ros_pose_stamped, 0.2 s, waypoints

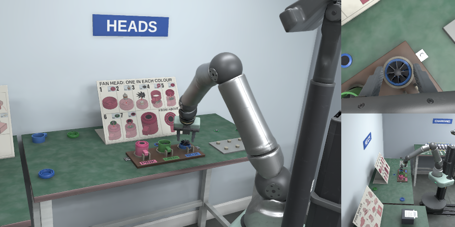R 528 -229 60, 24 -38 -89, -83 -55 1, 53. Base. Camera -229 933 644, 56 -76 -32, -79 -61 6
pose: {position: {x: 0.5284, y: -0.2293, z: 0.0599}, orientation: {x: 0.858, y: -0.458, z: 0.202, w: 0.114}}
gripper: {position: 0.0527}
base: {forward: 0.0000, left: 0.0000, turn_left: 0.000}

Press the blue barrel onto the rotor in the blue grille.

pose: {position: {x: 0.5199, y: -0.2391, z: 0.0789}, orientation: {x: 0.839, y: -0.492, z: 0.198, w: 0.122}}
base: {forward: -0.0001, left: 0.0001, turn_left: 0.000}
